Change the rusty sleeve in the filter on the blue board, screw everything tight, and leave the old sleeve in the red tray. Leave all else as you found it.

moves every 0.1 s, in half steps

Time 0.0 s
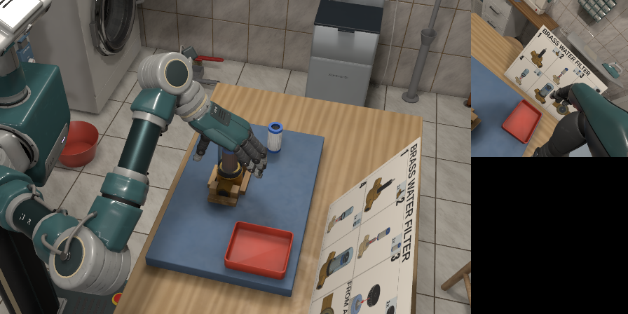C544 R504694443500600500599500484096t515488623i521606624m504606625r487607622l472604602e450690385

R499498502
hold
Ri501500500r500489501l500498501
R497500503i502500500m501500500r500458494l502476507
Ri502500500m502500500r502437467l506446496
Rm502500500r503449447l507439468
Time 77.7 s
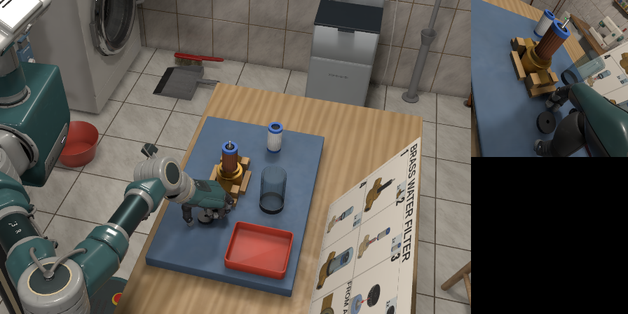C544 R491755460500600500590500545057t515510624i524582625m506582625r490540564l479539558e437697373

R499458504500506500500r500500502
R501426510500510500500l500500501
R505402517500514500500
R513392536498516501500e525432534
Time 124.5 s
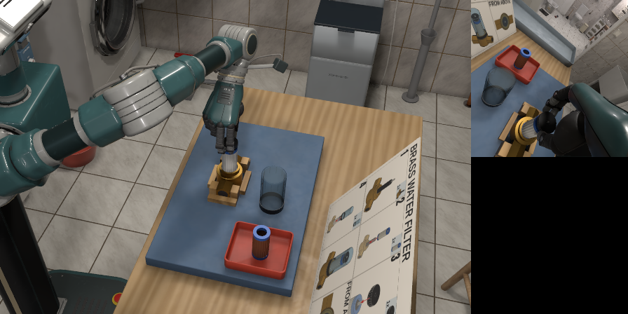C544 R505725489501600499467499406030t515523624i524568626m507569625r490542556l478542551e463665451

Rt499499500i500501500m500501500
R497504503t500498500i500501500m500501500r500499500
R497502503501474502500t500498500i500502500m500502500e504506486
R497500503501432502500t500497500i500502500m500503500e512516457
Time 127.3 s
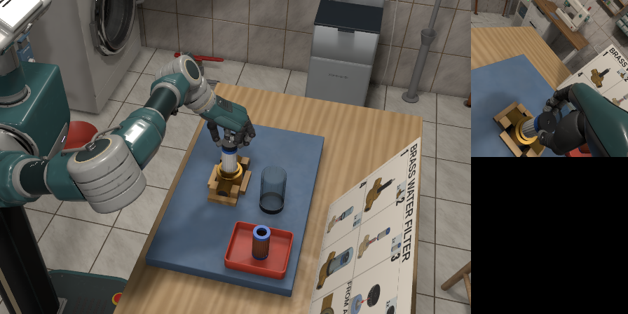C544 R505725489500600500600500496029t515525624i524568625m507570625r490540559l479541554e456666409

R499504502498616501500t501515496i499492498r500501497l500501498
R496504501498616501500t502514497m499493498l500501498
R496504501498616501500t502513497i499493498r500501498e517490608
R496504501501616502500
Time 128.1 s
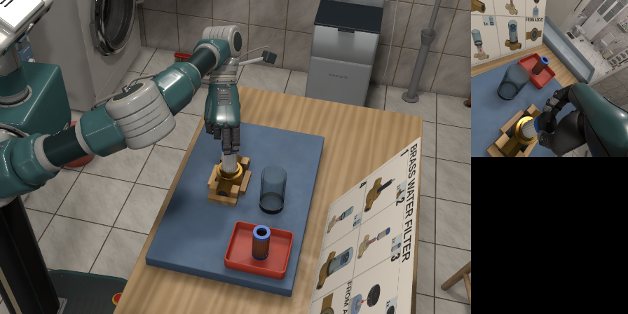C544 R505725489501600499497499400030t515524624i524568625m506570625r490543556l478542551e465666445

Rt500499500i500501500m500501500
Rt500498500i500502500m500502500r500499500
R497502503501476502500t500498500i500502500m500502500e504506486
R497500503501434502500t500498500i500503500m500503500
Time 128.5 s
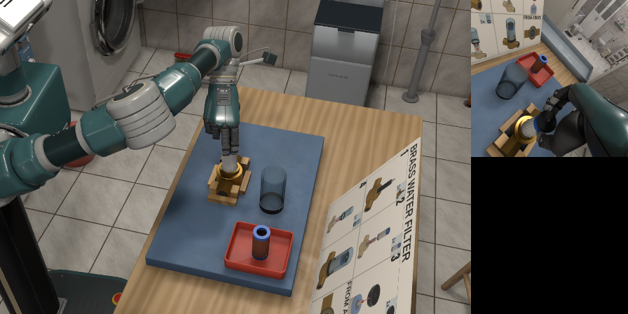C544 R505725489500600499506499400035t515521624i525572625m506572625r490541556l478542551e465667445

R499498502502400499500t500494500i500507500m500506500r500499502l500499501e485474442
R498498501502386499500i499507500r500499506l501497503e475464428
R496496499500384500500i499504500r500499505l500498505
R498498501500384500500l500499503
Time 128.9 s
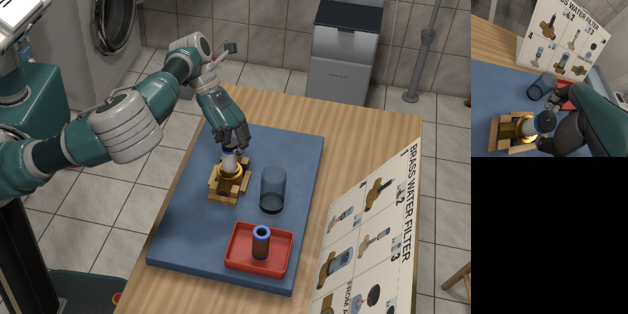C544 R504725489500600499576500435047t515516624i524578625m506577625r490540561l479539555e461662431

R498498501500386500500r500500502l500500502
R498500501500386500500r500500502l500500502
R498498501502386499500e479540394
R499498502502388499500r500500502l500500502
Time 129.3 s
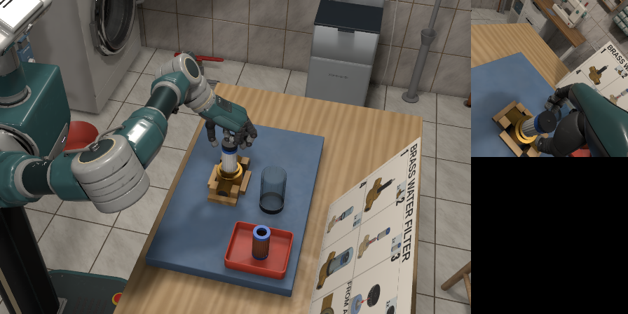C544 R504725489500600499599500512047t515516624i523578625m506578625r491540563l478539557e457667410

R499498502502392499500t500504500i500496500m500496500r500500503l501500503
R501500502502400499500t500510500i500490500m500491500
R502500501502410501500t500507500i500497500m500497500r500500501l500500501
R502500501502438501500t500499500i500499500
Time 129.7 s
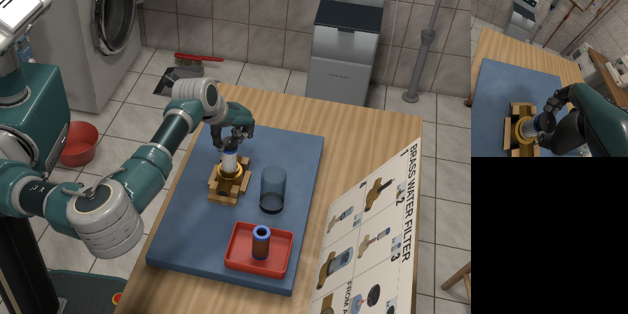C544 R505725489500600499569501573034t515523624i524572625m506572625r491540566l479539560e456678397

Rt500498500i500497500m500500501
Rt501513498i499492499m500493499r500500499l500500499
R497500503500500500500t502529492i499486497m499486496r500500497l501500497
Rt503536487i498484495m499483493
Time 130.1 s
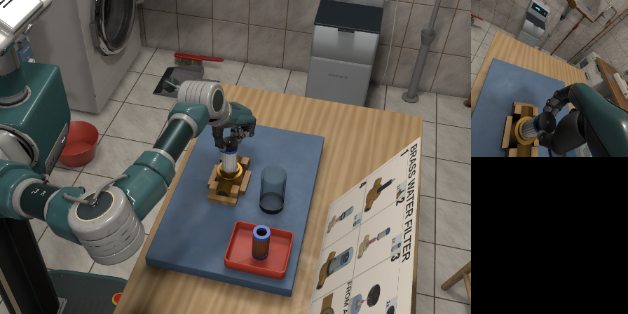C544 R505725489500600500564500577029t515525624i524568625m506569625r491540564l479539558e456681396

R499500502500502500500t502526491i499487496m500488495r500500497l501501497
R499500502500530500500t502525492m500488496r500500497l501501498
R499500502500566500500t502522494i499488497m500489497l500500498e494450521
R497500505500590500500t502519495i498491498m500491497r499500497l500500498
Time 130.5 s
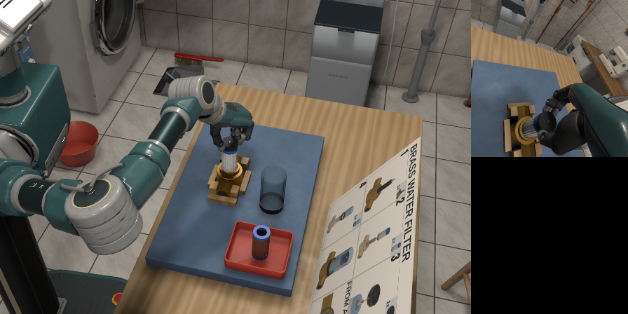C544 R505725489500600500584500554029t515525624i524568625m506569625r491540561l479540555e455676398

R497502505500602500500t502516496i498492498m500492498l500500498
R499502502500608500500t502514497i498493499m500493498r500501497l500501498
R499504502498612501500t502512498m500494499l500501498
R497504503498616501500t502511498i499494499r500501498l500501498e520458609
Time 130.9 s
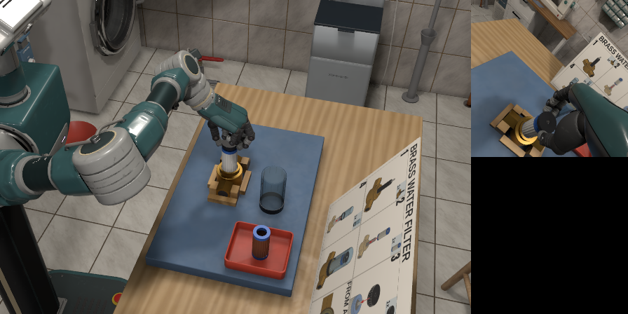C544 R505725489500600500598500479030t514524624i523568626m506570625r490541558l479541552e458665413

R497504503498618501500t502511498m500495499r499501499
R497504503499618502500t502509498i499496499r499501499l500501499
R497506503499616502500m500496499r500501499
R497506503501616502500t502508499r500502499e529534585
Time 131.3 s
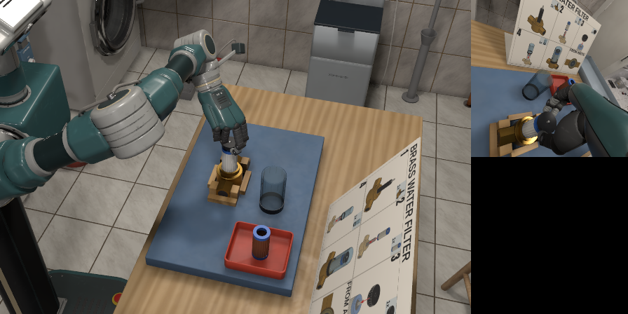C544 R505725489501600500550499413030t515524624i523568625m506570625r490542556l478542551e462662434

R495504504501616502500e531550570
R494506502501604502500t502506499i500496499m500497499r500501500e516528562
R495506504499562502500t500501500i500499500m500499500r500499500
R495502504501522502500t500499500i500501500m500501500
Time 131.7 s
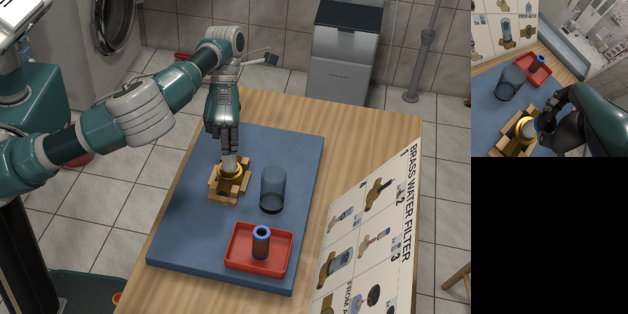C544 R505725489501600499494499400031t515524625i524569626m506571626r490542556l478542551e465666446

Rt500498500i499501500m500501500r500499500
R496502501501486504500t500498500i499502500m500502500
R497500503501444502500t500497500i500502500m500503500e501502468
R497498503500404500500t500494500i500508500m500506500r500499502l500499501e490482445
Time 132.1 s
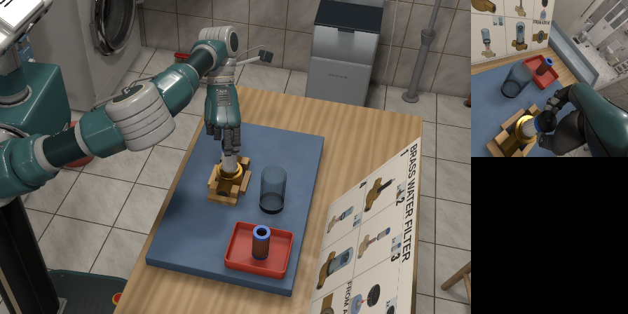C544 R505726490500600500519500402037t515521625i523573626m506573626r490542556l478542551e465667444

R496498501500386500500i500508500l501497503e478464432
R496496499500384500500i500505500r500499506l500499504
R498498501500384500500i500501500l500499503
R500500500500384500500
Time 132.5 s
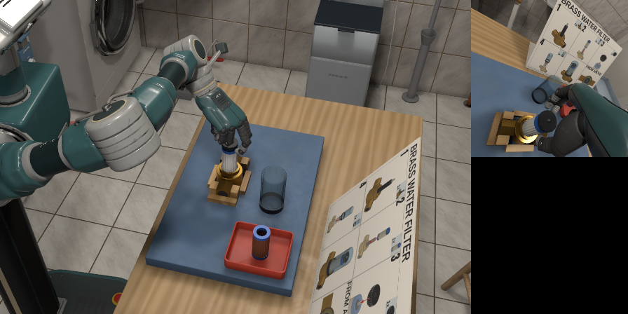C544 R505725489500600499586500449047t515516625i523579626m506577626r490540562l478540555e461662427

R498500501502384499500i500499500r500500502l500500503e478522392
R498498501502386499500r500500502
R498498501502388499500r500500502
R501498502502392499500t500504500i500496500m500496500r500500503l501499502
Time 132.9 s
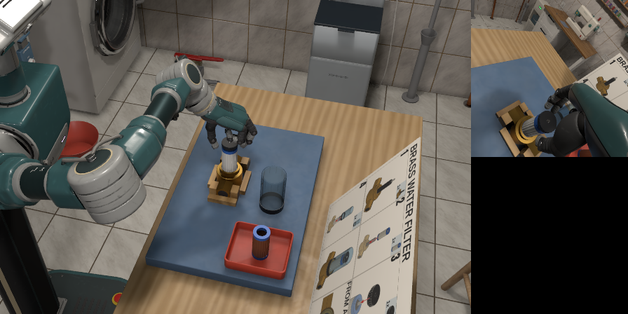C544 R504725489500600499596500528047t515516625i523578626m506577626r490540564l478540558e456668406

R501500502502398499500t500505500i500494500m500495500l501499502
R501500502502404499500t500505500m500495500
R501500502502430499500t500505500i500494500m500495500
R501500502502468501500t500505500i500495500m500495500
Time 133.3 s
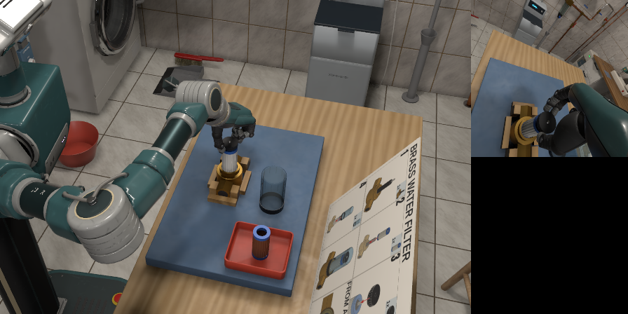C544 R505726489501600500565500576034t515522625i523571626m506571626r490540566l479539560e456680396

Rt500501500i500499500m500499500
R499500502500500500500t501509498i500495499m500496499r500500499l500500499
Rt502518495i499491497m500492497r500500497l500500497
Rt502521494i499489497m500490496l501500497
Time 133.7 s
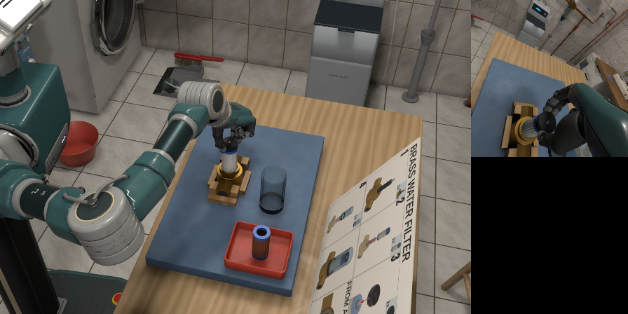C544 R505726489500600500564500577030t515524624i524569625m506569625r490540564l479539558e456681396

R497500503501524502500t503531489i498485495m499486494r500500497
R497500503501558502500t504536486i498482494m499483493r500500497l501501497
R495500504498584501500t504537485i497480494m499482493r500500497e496438535
R497500503498598501500r500500497
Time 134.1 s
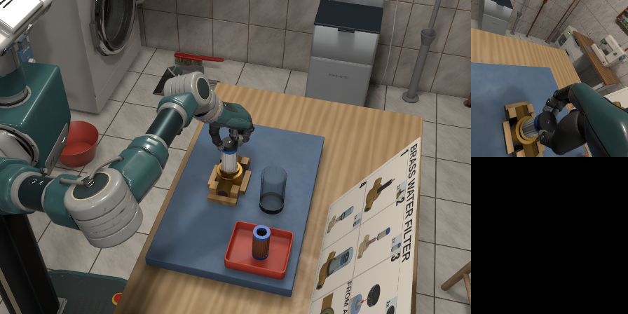C544 R504726489500600500590500543028t514526624i524568625m505569625r490540561l479540554e455674399

R497500503498606501500m500481493r500500497l500500498
R497502503500612500500l500500498
R497502503498616501500i498479493r500501497
R497502503498616501500e521466615
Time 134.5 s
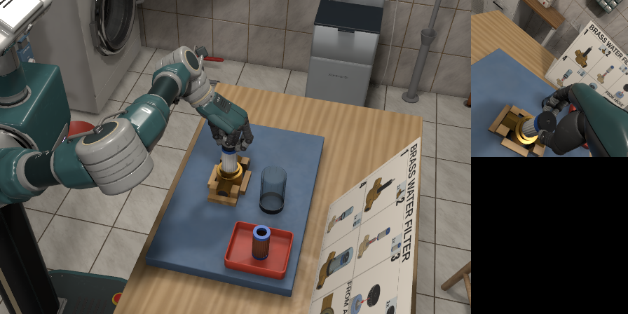C544 R505725489500600501593500464027t514526624i524568625m505568625r491541558l479540552e458663416

R497504505498616501500l500501499
R497504505498616501500r499501499
R497504505499612502500e527526590
R497504505499598502500e533552563
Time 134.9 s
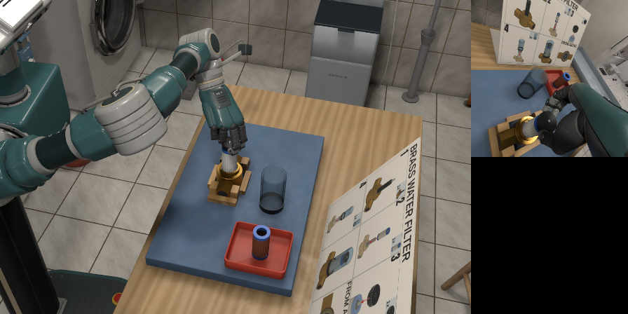C544 R505725489501600500539499408027t513526624i525568625m505569625r490542557l479541552e463662437

R497504503499580502500m500481492r500502499l500501499
R497506503501566502500e510522541
R495506504501558502500t509537485i496481494e497500540
R495506504501550502500e494494537
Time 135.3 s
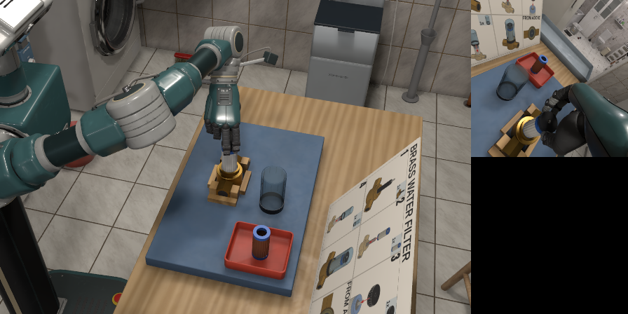C544 R505725489501600499494499400027t509526624i525567625m506569625r490543556l478542551e465667446

R497506503501542502500t513536485e496494530
R497506503502526501500
R495506504503512503500
Rt515536485i496480493m499479491
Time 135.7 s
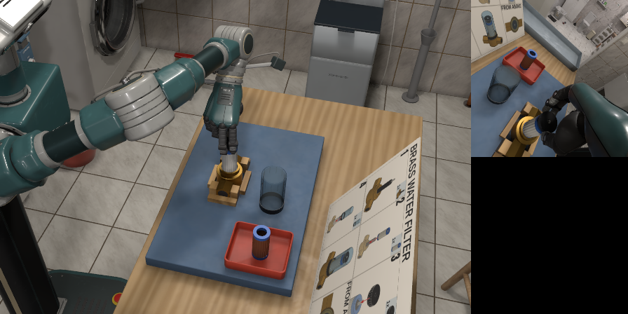C544 R505725489501600499478500402027t509526623i525567625m507569625r490543556l478542551e464666449

R497506503501502502500
Rt513528490i497485495m499484494
R497504505501498502500t504510498i499495499m499494499
R497504505501494502500t499500500i500501500m499500500
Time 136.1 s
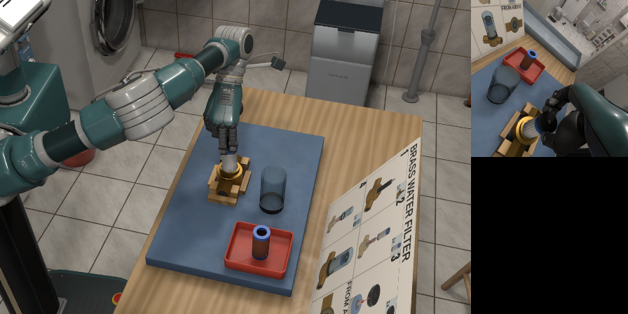C544 R505725489501600499480499402029t509525624i525568625m507570626r490543556l478542551e464666449

Rt500499500i500501500m500501500
R497504503502498501500t500499500i500502500m500502500
R497502503t501498500i500502500m500502500
Rt502493500i499505500m500505500r500499501l500499501
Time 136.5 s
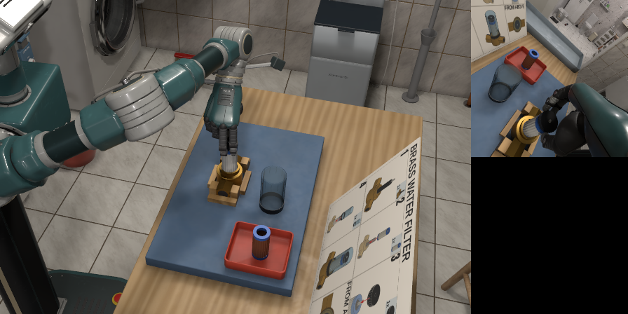C544 R505726489500600500481500402034t508523624i525571625m507573626r490543556l478542551e464666449

Rt504489500i499511499m500510499r500499502
Rt505488501i499512500m500511500r500498506l501498505
Rt504493501i499507500m500506500r500499504l501499504
Rm500501500r500497504l501498504
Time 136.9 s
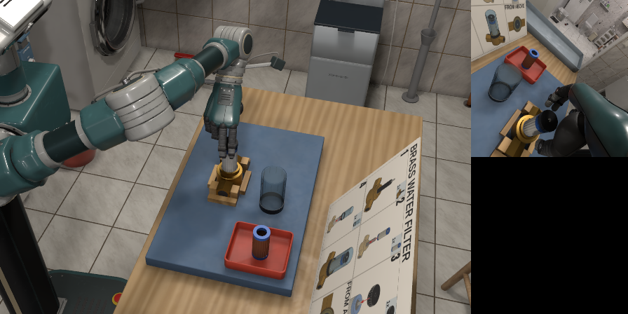C544 R505726490500600500481500402057t514511624i524582625m507583626r490541561l479540555e464666449

Rt502500500r500498504l500499504
Rl500500504
hold
R498498499r500501501
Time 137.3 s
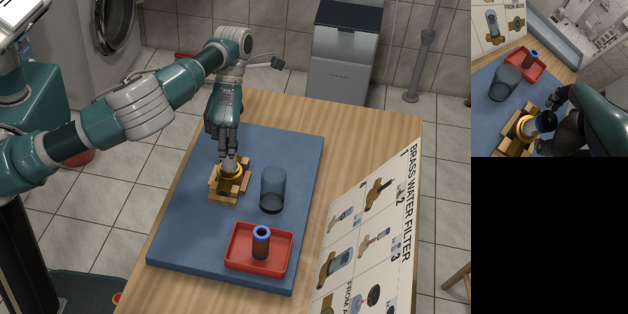C544 R505726490500600500481500402056t515511624i524582625m507583625r490539565l478539559e464666449

Rr500501501
Rr500501501
hold
Rr500500501
R498488501500488500500t500494500i500505500m500505500
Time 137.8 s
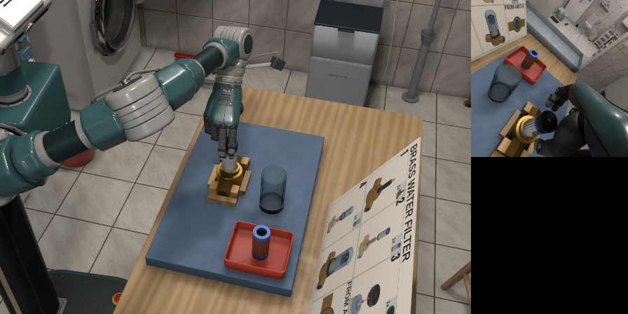C544 R505726489500600500482500402056t515511624i524582625m507583625r490540566l479540559e464666449

R496466501500470500500t500489500i500511500m500511500
R499456498500446500500t500489500e493486471
R508462493500426500500e501500448
R522476483500414500500i500502500e490486438
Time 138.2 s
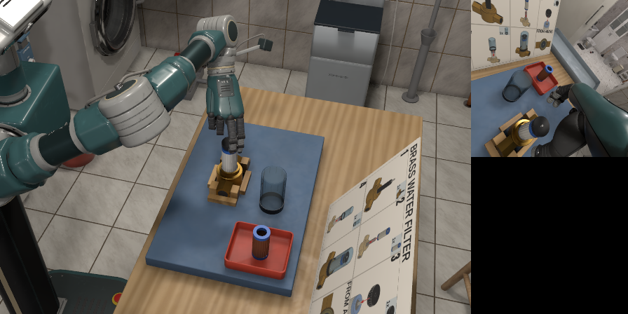C544 R507718488499600500524500403078t515500624i524593625m507593625r490540566l479540559e463663443

R537484470499412498500e472462433
R547488461499410498500e472472421
R554494457500410500500e487506401
R557504454500410500500e495534393
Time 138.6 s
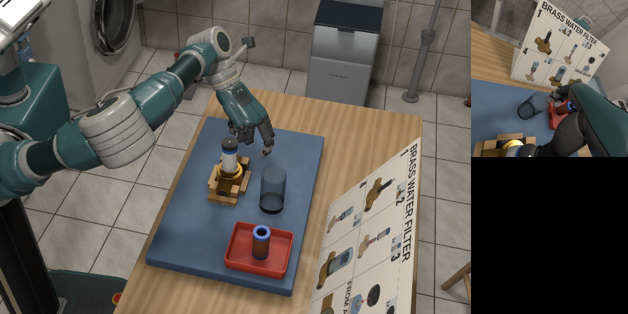C544 R517716480499600499578500437079t515499624i524594625m507593625r490540566l479540559e459659426

R559514453501410498500e492544394
R553520459501410498500
R541524469502412499500
R527526479500420500500
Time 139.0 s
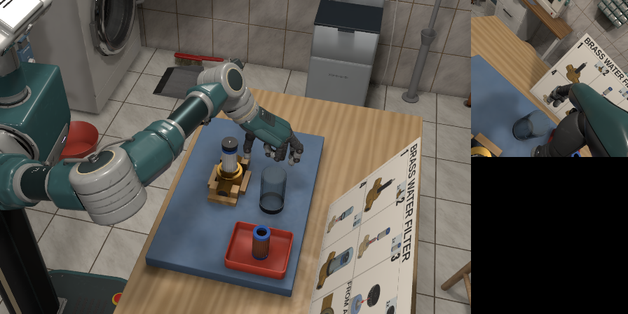C544 R527721472499600499600501497079t515499624i524594625m507593625r490540566l479540559e457669406

R516522489501434498500
R506514498501456498500
R501506502
R499502502
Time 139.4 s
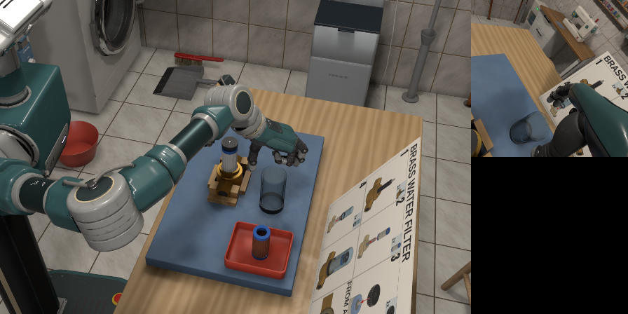C544 R529723471500600499597500523079t515499624i524594625m507593625r490540566l479540559e456676399

hold
R498500501500500500500
hold
hold
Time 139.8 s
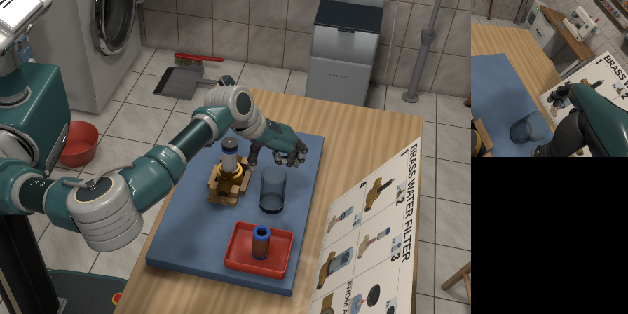C544 R529724471500600500597500523079t515499624i524594625m507593625r490540566l479540559e456676398

R497514505
R497530505t500503500i500497500m500497500
R497546505t500505500i500495500m500495500
R499550502t500507500i500493500m500493500
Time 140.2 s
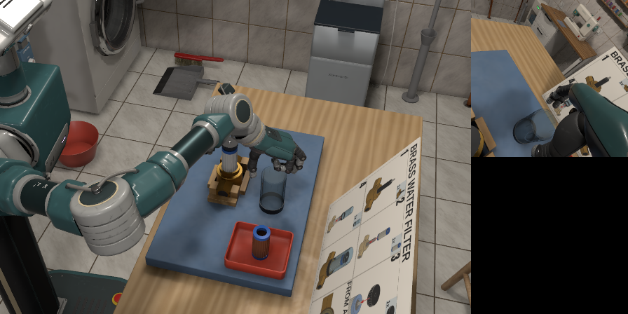C544 R529731471500600500597500523072t515503624i524590625m507590625r490540566l479540559e456678398

R499542502t500511500i500489500m500489500
R499528502t500512500i500488500m500488500
R497514503t500501500i500499500m500499500
Rt500508500i500497500m500497499r500500499l500500499
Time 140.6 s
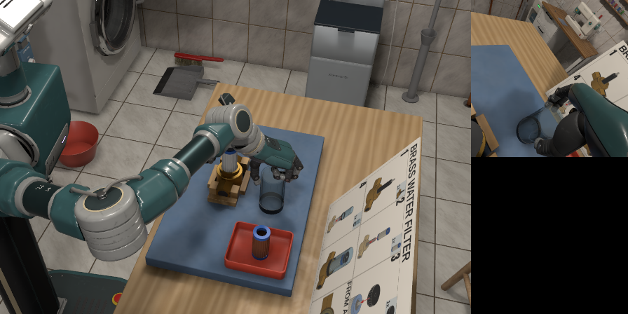C544 R529736471500600500597500523056t515511625i524581626m507582625r490540566l479540559e457681398

Rt501523497i499491499m499490498r500500497l500500498
Rt503537490i498482497m499482495l501500497
Rt503535490i498483497m499482495r500500497
Rt503535489i498480496m500478494r500500497l501501498
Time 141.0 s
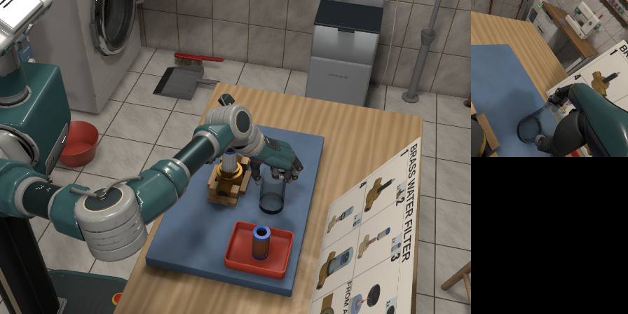C544 R529736471500600500597500523048t516517624i523579625m506581625r490540563l479540557e457681398

Rt502530492i499482497m500480495r500500497l500500498
Rt501526494i499485498m500483497r500500497l500500498
R499496502t500521496i499489499m500487498r500500497l500500498
Rt500516497i499492499m500490498l500501498
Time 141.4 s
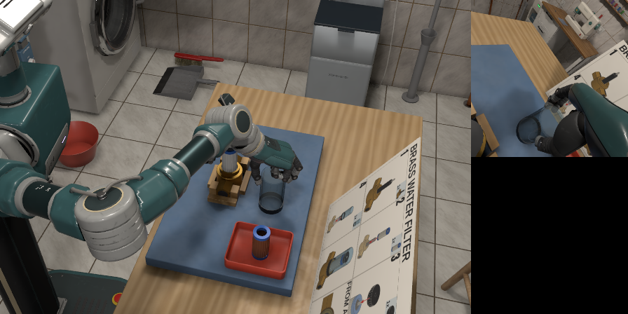C544 R529736471500600500597500523049t515515624i524578626m506580626r490540559l479540554e457681398

R499498504t500511498i500494499m500492498r500501497l500501498
Rt499508499i500496499m500493498l500501498
Rm500493499
Rt500515498i499494499m500492498r499502499l500501499
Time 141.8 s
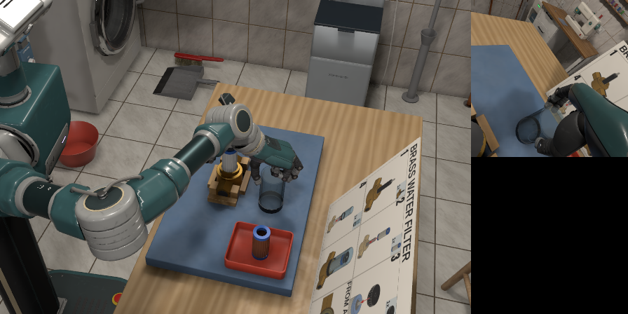C544 R529736472500600500597500523050t515513624i524578625m506579625r491541557l478541552e457681398

R498492501500496500500t501523496i499491499m500489497
R498480501500488500500t502525496m500488497
R497454503500480500500i499490499
R493422506500472500500t501523496
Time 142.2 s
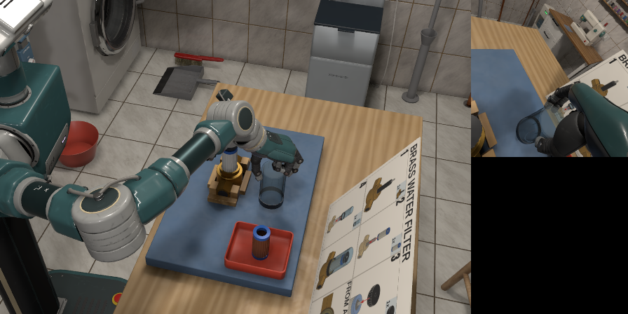C544 R528730472500600500595500533049t515514624i524578625m506579625r490542556l478542551e456681397

R485396513500466500500t501522497i499491499r500501499
R475388520500464500500t501520497m500489498e488466503
R461392530500464500500t501519497i499492499
R445400541500466500500t501518497i499493499m500490498
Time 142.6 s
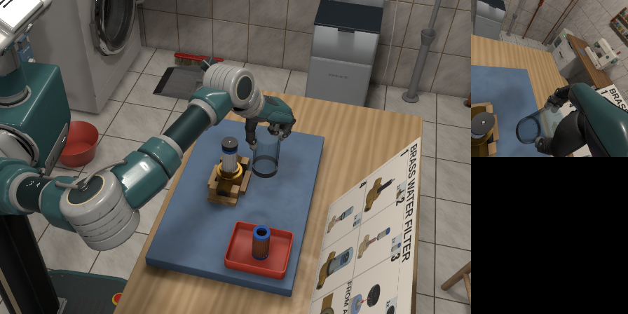C544 R523707476500600500583500556049t515514624i524577625m507579625r490543556l478542551e454674398

R432420552500466500500
R420442561500464500500t501517497
R421474559501468502500
R440502545501474502500
